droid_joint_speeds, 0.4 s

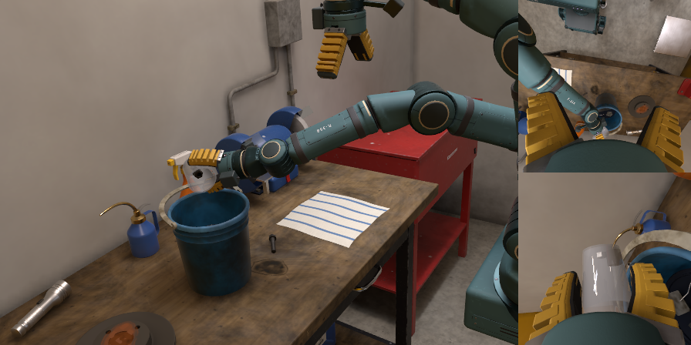R joints -43 75 -17 49 -120 17 18, 769 292 272, 91 36 -20, -7 -34 -94, 60. L joints 4 -3 18 81 -19 106 9, 387 259 536, 0 0 -100, 0 100 0, 87. Torso joints 161. Camera -59 1040 758, 60 -69 -41, -78 -61 -11

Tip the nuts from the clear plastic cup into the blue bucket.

[-0.03, 0.02, -0.04, 0.03, -0.33, 0.07, 0.01, 0.48, 0.00, 0.00, 0.00, 0.00, 0.00, 0.00, 0.00, 0.00, 0.000]
